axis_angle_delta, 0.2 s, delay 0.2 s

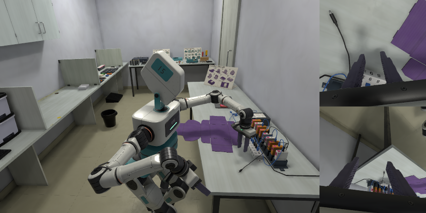R 427 -329 212, 33 47 -82, -82 57 0, 70. L 544 216 77, 2 5 -100, -81 59 2, 39. Base. Camera 588 -924 860, -45 79 -40, 88 47 -6

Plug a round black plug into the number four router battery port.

right position: 0.0 0.0 0.0; rotation: 0.90 0.04 0.43 0.1
left position: 1.5 -9.6 -1.0; rotation: -0.84 0.48 0.25 37.2; gripper: 6.2
base: 0.0 0.0 0.0
